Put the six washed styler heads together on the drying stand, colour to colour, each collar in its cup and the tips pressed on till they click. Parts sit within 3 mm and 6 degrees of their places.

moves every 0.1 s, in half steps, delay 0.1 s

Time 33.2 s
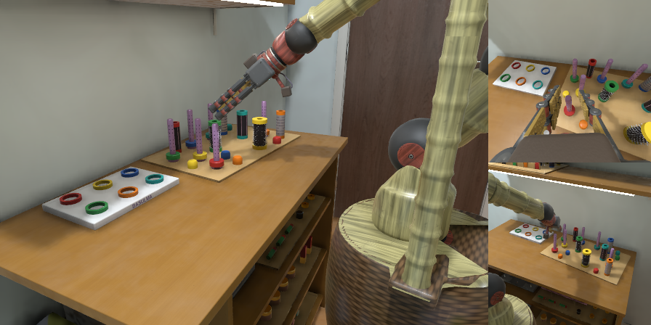C521 R484551491427565519524499597038e605461417

R499500498
hold
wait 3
R504494500
hold
hold
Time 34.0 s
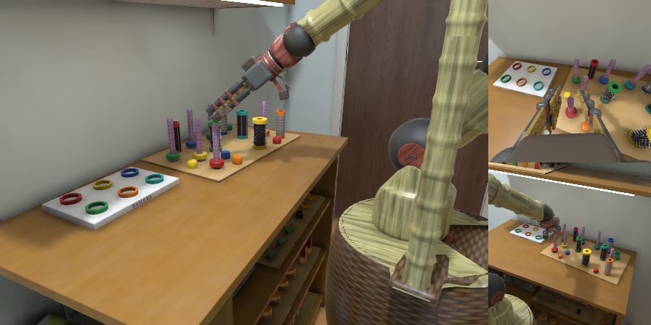C521 R483551490426565519524500597038e605461417

hold
R501510502
R500524504
R497546503
R493560505
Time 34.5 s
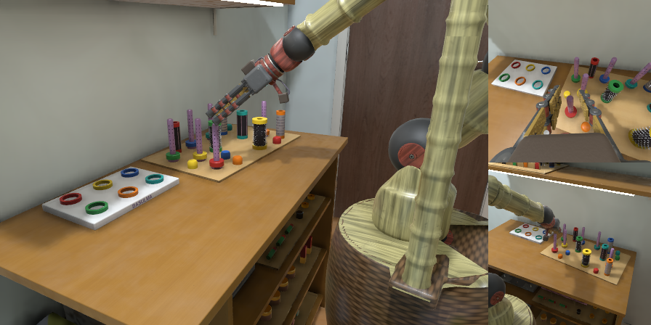C521 R482555491426565518524500597038e604462418

R493570503
R493564503
R496552502
R498538501501500502469
R501522502
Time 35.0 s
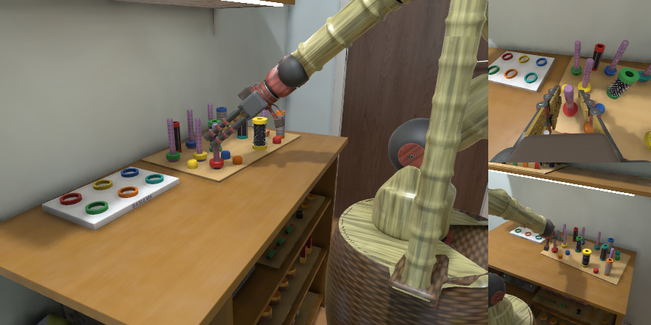C521 R480571492426565518524500597038e599470423

R501510502
hold
R502498499
hold
hold
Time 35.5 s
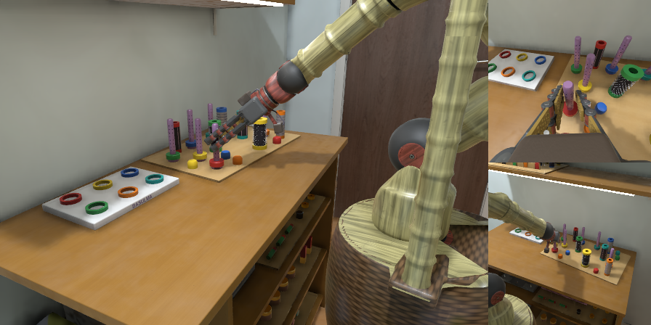C521 R479574492426564519524500597022e598472423

hold
hold
hold
hold
hold
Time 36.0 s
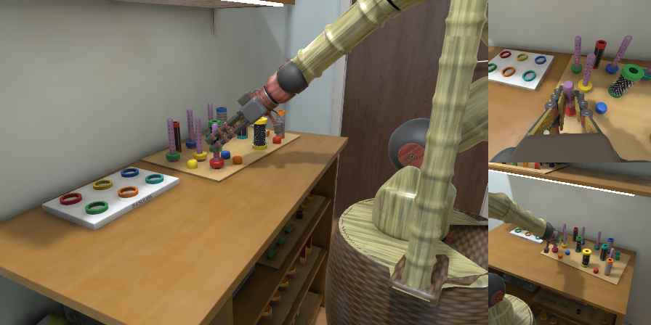C521 R479574492426564519524500597016e598472423

hold
R500488500500498500500
R495478498
R491470493500498500500
R489470489498496501500
R487472486499494503500
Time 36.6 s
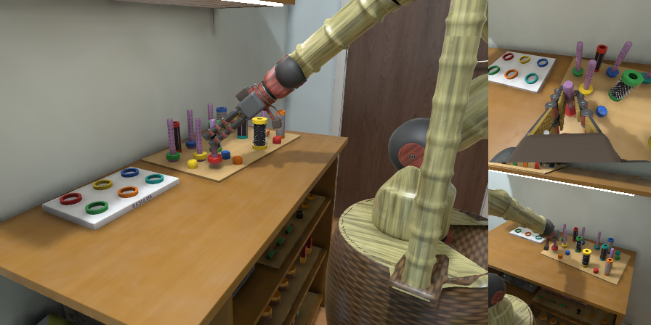C521 R477569490425564517522500598016e598470423

R486470482501494502500
R483470475501494502500
R480464467499492503500
R466456449499486503500
R454448432498482501500
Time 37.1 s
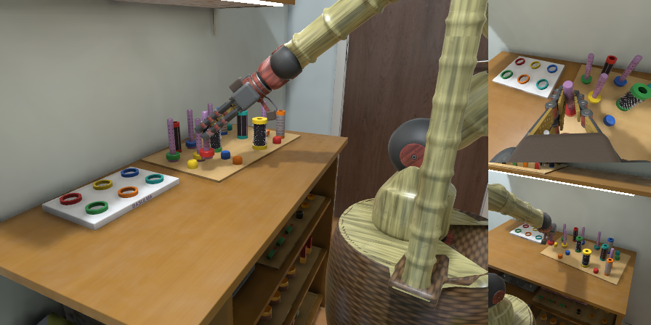C521 R473563484424563513517500599016e599467423

R440450419499478498500
R433460413499476498500
R424472417499478498500
R419480421497478497500
R411488427497480497500
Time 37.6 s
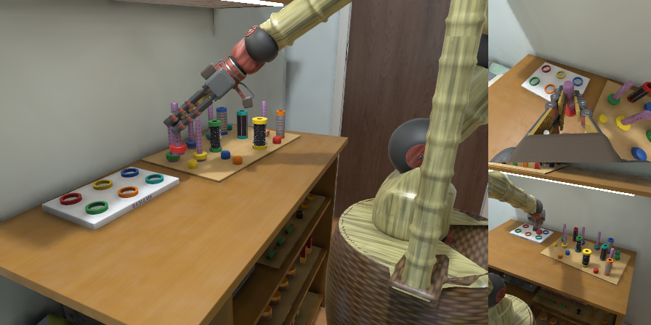C521 R453553462425566498497500600016e591461428

R405492434498482501500
R401498440499484503500
R401502444499486503500
R398506449499488503500
R396508455499490503500
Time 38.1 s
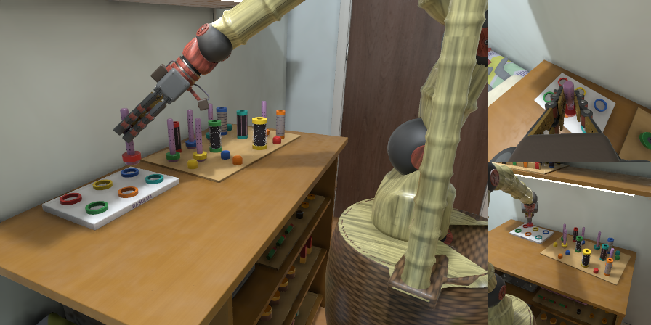C521 R430553448426566488485501599016e575461433

R396510459498492505500
R400512464498492505500
R415514468500494504500
R430510477499496503500
R453506487499496503500
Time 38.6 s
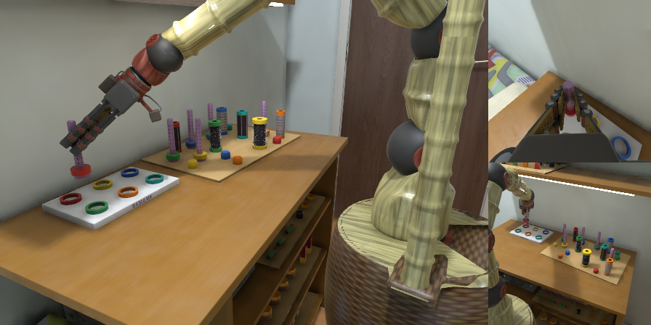C521 R405557438426565482478501598016e552468435

R472502495
R491500499
hold
hold
hold
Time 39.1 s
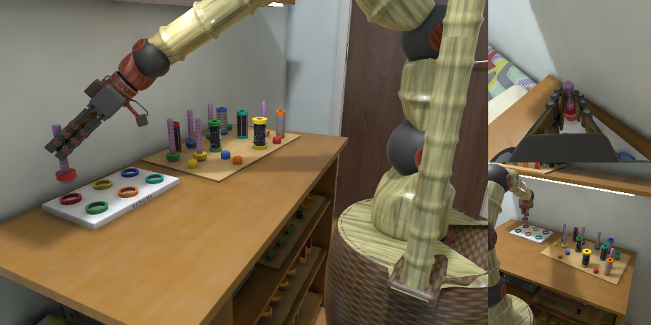C521 R399559436426564481476501597016e545471435

R501506502
R500516500
R500530500
R502536499
R503536501
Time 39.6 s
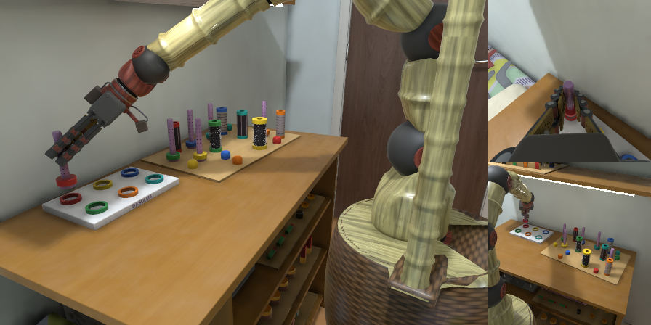C521 R399563436426564481476502597016e544473435

R503528501
R504520500
R504514500
R504512500
R502514499
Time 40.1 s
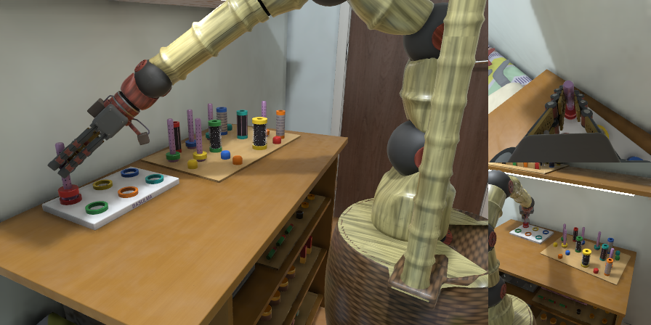C521 R399569436425563481477501597016e542477436

hold
hold
R504496500
R504476500
R504454500
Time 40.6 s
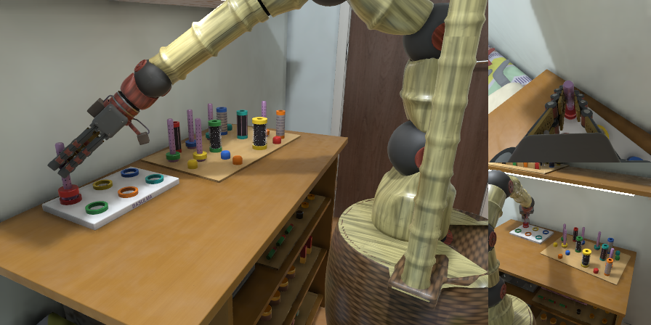C521 R399569436426564481477501597016e542477436

R504438500
R504452500
R502470499
R502486499
hold
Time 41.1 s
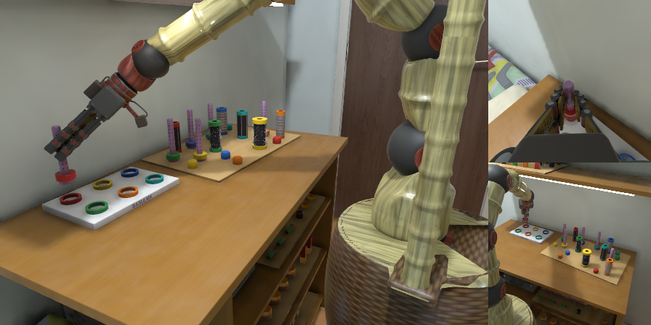C521 R399559436426564481477501597016e544471435

hold
R503496501
hold
R503504501
R504514500
R504528500
R504536500
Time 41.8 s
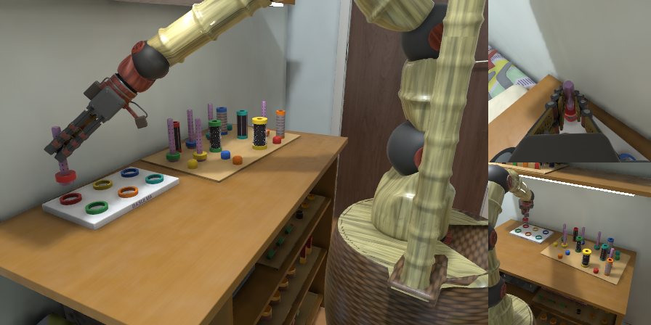C521 R399560436426564481476501597016e544472435

R503534501
R503528501
R503520501
R504514498
R502506499
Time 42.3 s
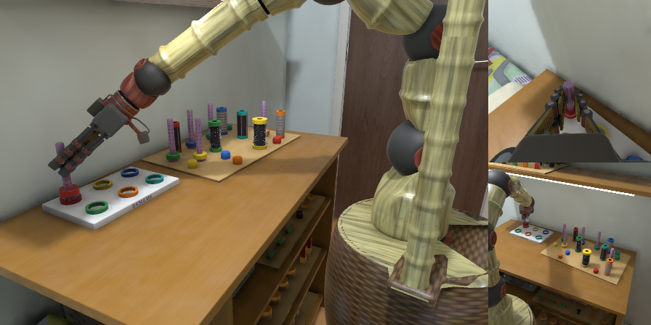C521 R399569436426564481476501597016e542476436

R504506500
hold
R503498501
hold
hold
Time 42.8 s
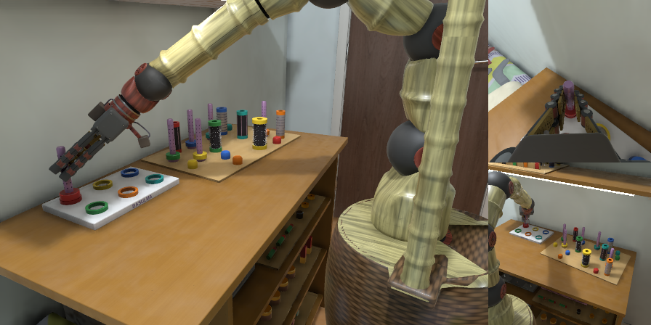C521 R399571436426564481477501597016e542478436

R502498499500500500517
hold
hold
hold
hold
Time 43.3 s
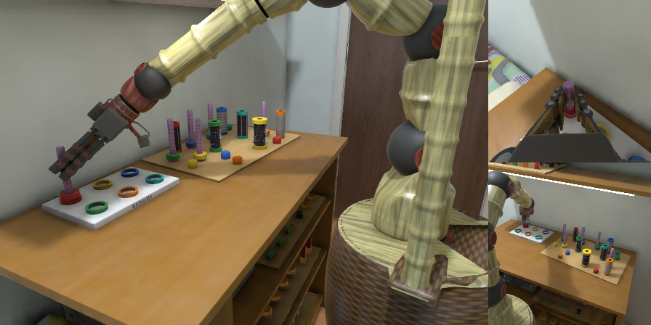C521 R399571436426565481477501597018e542477436

hold
R504494500
hold
hold
hold
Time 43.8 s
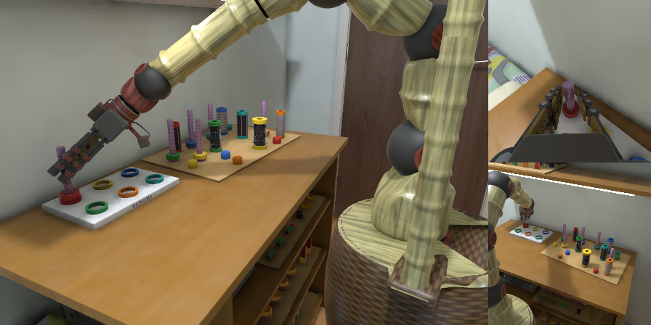C521 R399571436426564481477502597033e542477436

R517492504
R534488509500502500500
R555482516500504500500
R568478523500504500505
R581476533500506500500
R592472544501508497500
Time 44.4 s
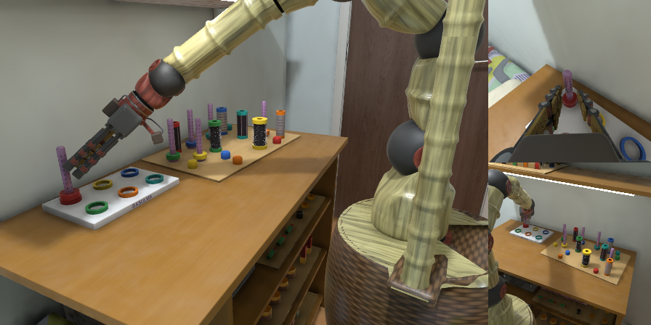C521 R408569439425564483479501598033e551474435

R598470552500510496500
R599468560502510495500
R595470566502512495500
R589470573501514493500
R581472583501516493500
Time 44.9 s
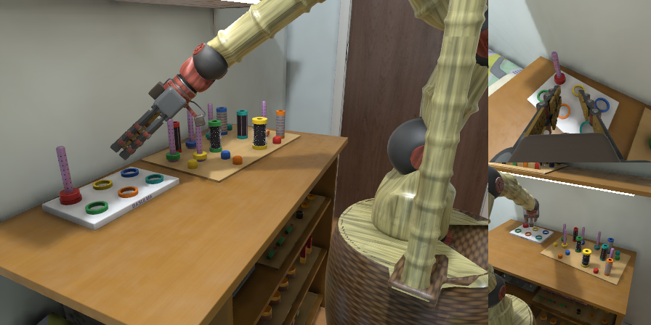C521 R432562452426566489487501599038e572467434

R574474593500518496500
R570478599501520502500
R566478600502524506500
R564478601502524504500
R562478602501526502500
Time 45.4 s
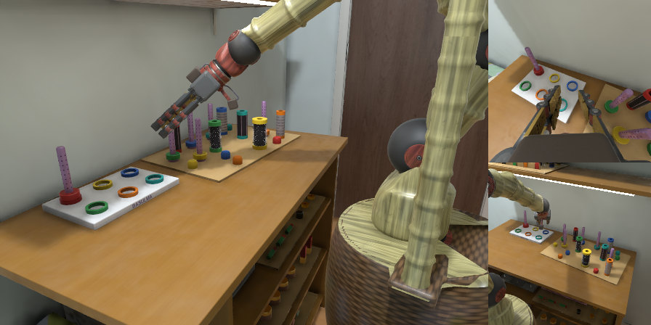C521 R450556475425566501503501600038e585464432

R561480603501526502500
R559480599503524501500
R552482587503520501500
R541484572503518501500
R527490549502514499500
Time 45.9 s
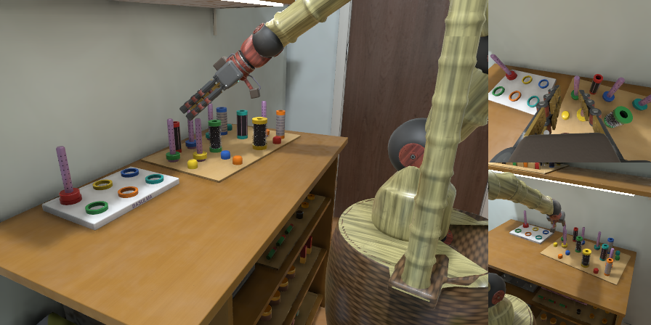C521 R465551499425564517522500598038e591463429

R517492530
R508496514500504500500
hold
hold
hold
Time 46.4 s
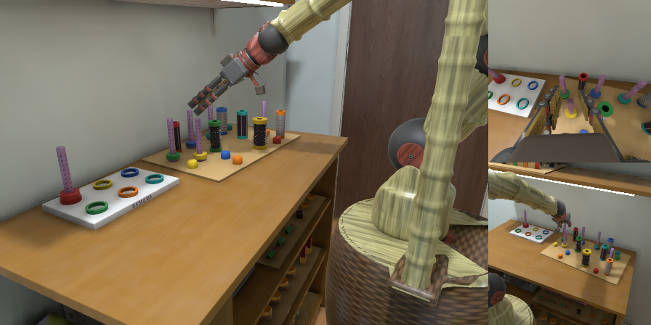C521 R468550507426564522528500596038e591463429

R501510502
R499524503
R497548503
R494562502
R494570502
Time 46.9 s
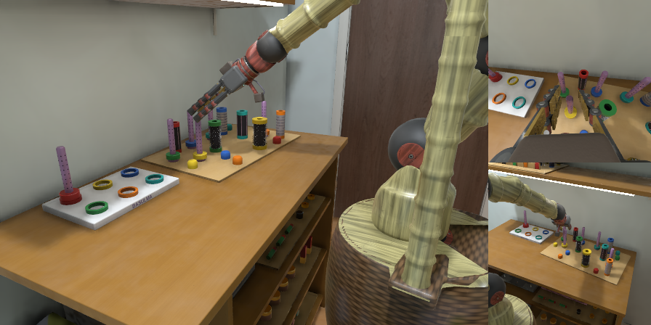C521 R467558507427564522528500596038e589465431

R494564502
R496552502
R498540501500500500469
R500522500
R502510499
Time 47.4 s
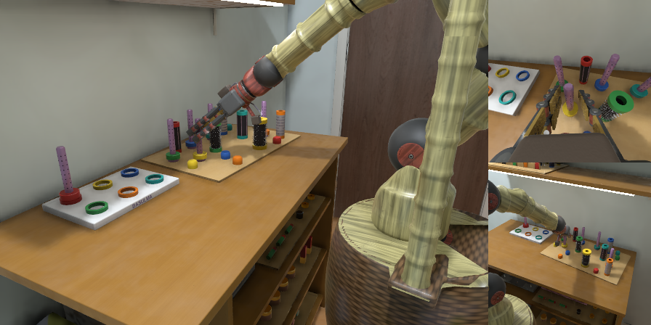C521 R466572508427564522528500596038e585474435

hold
R503498501
hold
hold
hold
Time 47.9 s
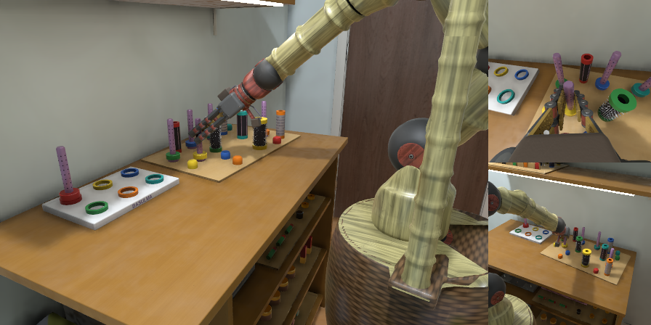C521 R465573508427564522528500596017e584475435

hold
hold
R500488500
R498480501
R496470500
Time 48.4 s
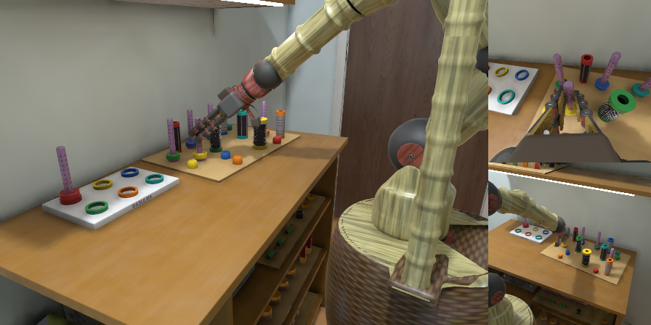C521 R465572508427564522528500596016e584475435

R495468498501498502500
R492464497
R491464495499498503500
R486456488500496504500
R479448481500494504500
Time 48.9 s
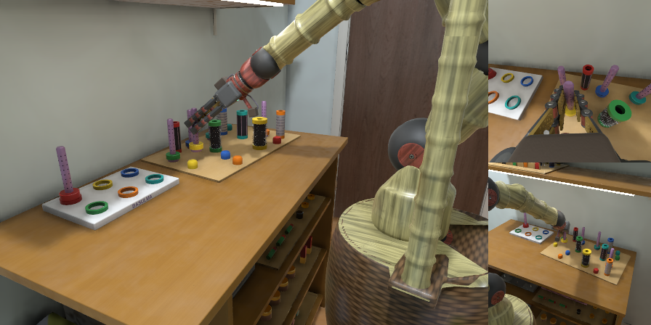C521 R463564507426563521527500596016e585471434

R467438464502490506500
R455434445502486504500
R445442430499482503500
R439456422497480499500
R435474417498478496500
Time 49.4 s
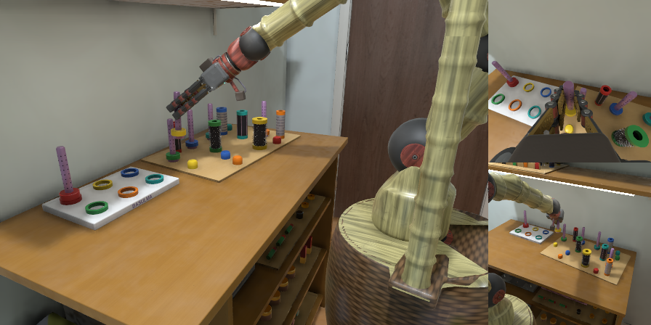C521 R452551494422562513516500599016e586466433

R434486415498480496500
R434498415498480496500
R434504415499482498500
R430512421499482498500
R427520424499484498500
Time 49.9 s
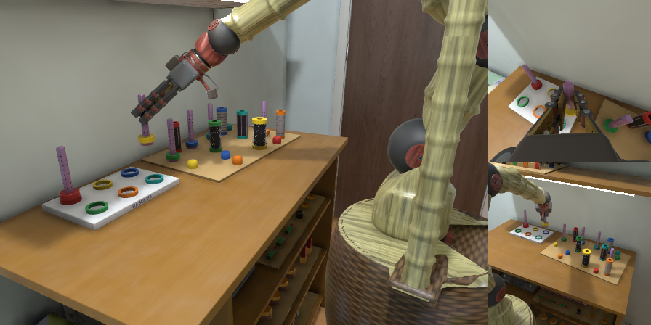C521 R434550472424565500500500600016e576464435

R425524434498486501500e429516512
R426526442499488503500e429520511
R436522455499490503500
R447520468499492503500
R464510481
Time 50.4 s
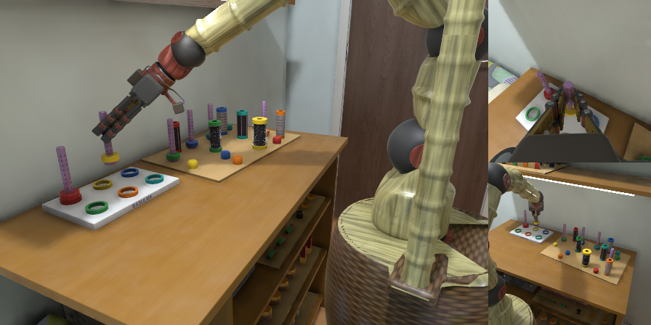C521 R415557457425565491489501599016e560467437

R479506491
R492498497
hold
hold
hold
R502506504
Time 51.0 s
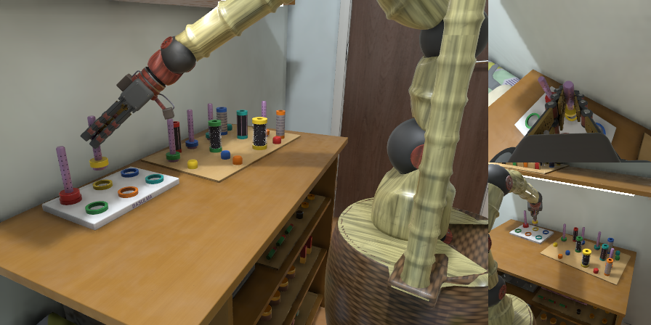C521 R410558455424565490488501599016e555470438

R502516504
R502530504
R503538501
R503536501
R504528500
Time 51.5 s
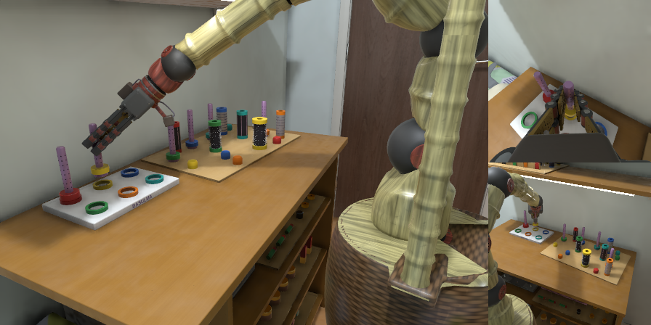C521 R410564456424565490488501599016e553473439

R504518500
R504514498
R503510501
R503508501
hold
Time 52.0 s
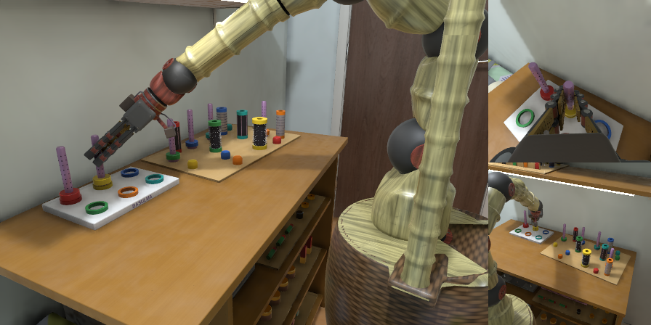C521 R410570456424565490488501599016e552476439

hold
R503500501500500500517
hold
hold
hold
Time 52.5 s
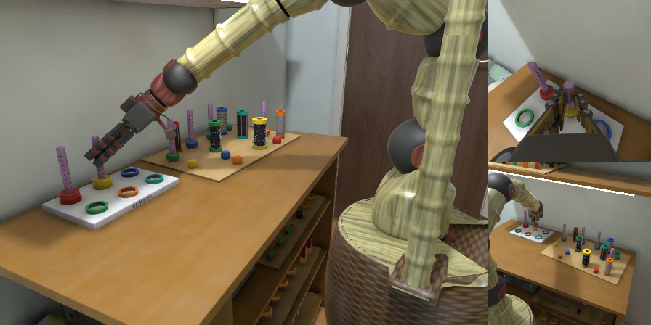C521 R410571456424564490488501599016e552477439

R502498499
hold
hold
hold
R503496501
hold
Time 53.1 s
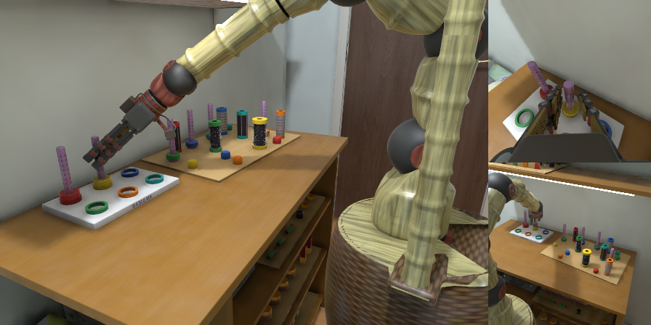C521 R410571456424565490488501599033e552477439

hold
R519492503
R535488505500502500500
R557484511500504500500
R570480516500504500505
R586478529501506497500
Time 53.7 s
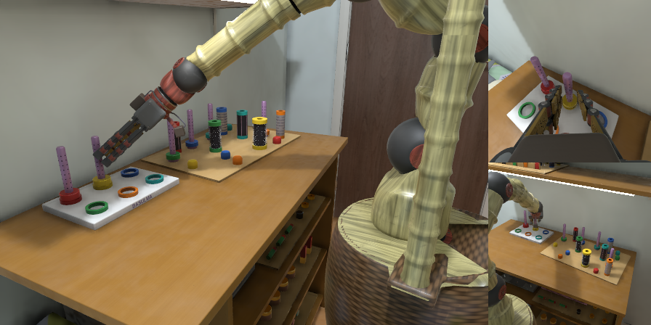C521 R420569458424564492490501599033e561474437

R594474543501510497500
R595472560501514497500
R590474575500516496500
R578474588500518496500
R567472598499520498500
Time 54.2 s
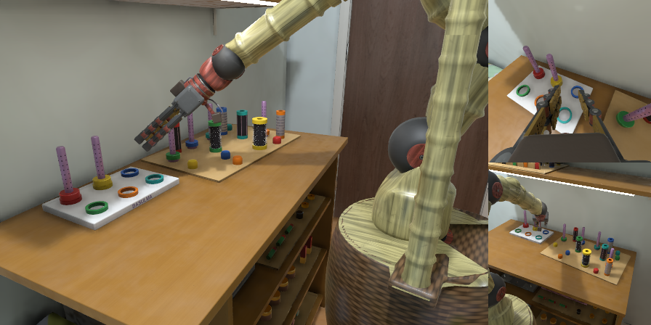C521 R440563471425566500500501600038e576470435

R557472604499520498500
R549470607502522499500
R540474611502522499500
R531474615502522499500
R524478620502522499500
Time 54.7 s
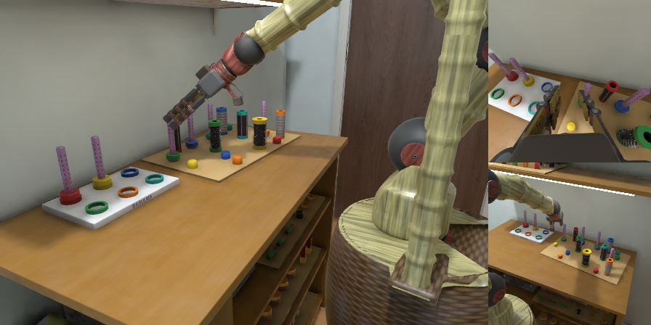C521 R453557497426566513517501598038e582466435

R518476620503522501500
R517480617503520501500
R515478613503520501500
R513482599501516502500
R510482580502514504500
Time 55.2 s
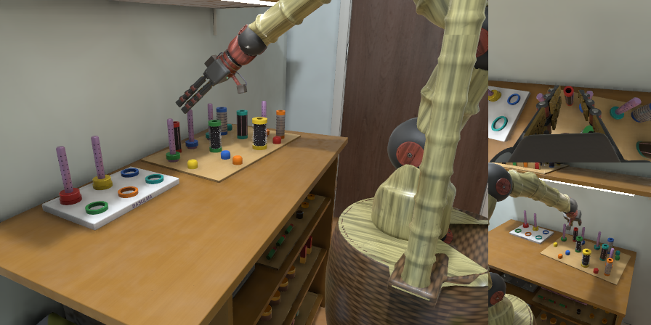C521 R457552527429565526534500594038e577465443

R508488555
R505490533503506501500
R503494516
hold
hold
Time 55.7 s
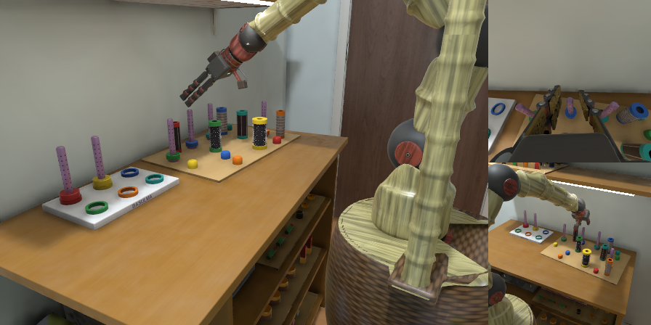C521 R458551537430564530539500592038e574466447

hold
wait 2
R502508499
R499524498
R496546500
R494562500e475522523
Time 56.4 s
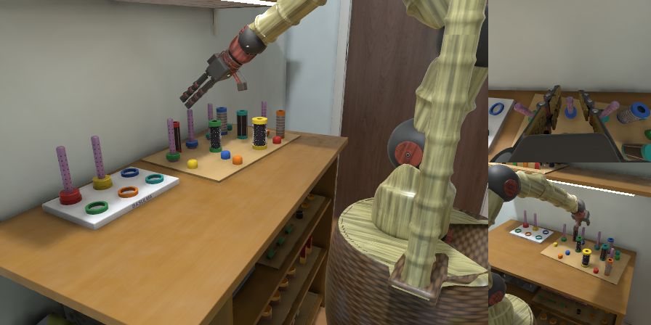C521 R457553537430564530539500592038e573467448

R494570502
R496566502
R498554501
R498536501500500500469
R501520502
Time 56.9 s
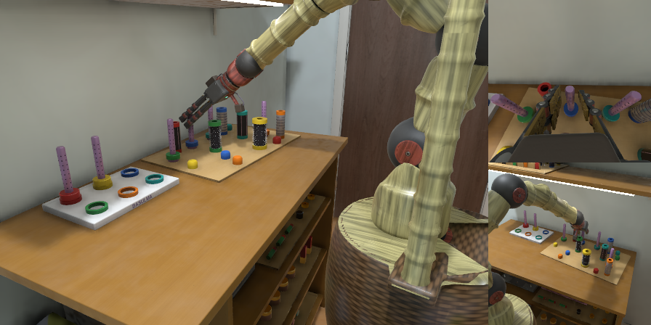C521 R455570538430564530539500592038e568475452

R503510501
R503500501
R502498499
hold
hold
